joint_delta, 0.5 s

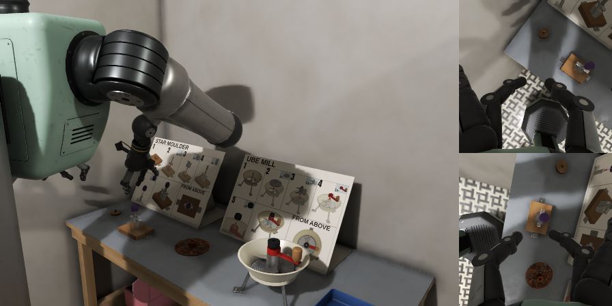R joints 61 14 -72 90 -74 -29 155, 525 83 195, 17 35 -92, 98 -9 15, 40, tips 0 -30 145, 23 102 129, 0 28 146, -23 103 129. L joints -9 -2 8 134 -18 -95 109, 473 271 224, 50 9 -86, 17 -98 0, 28, tips 0 24 145, 23 -103 129, 0 -22 147, -23 -102 129. Torso joints 881. Base. Camera -503 -610 621, 92 31 -25, 32 -95 0

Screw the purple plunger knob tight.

R496510505513505504490501t500499500i500500500m500500500r500500500 L500501500500500500501500t500500500i500500500m500500500r500501500 B500500500
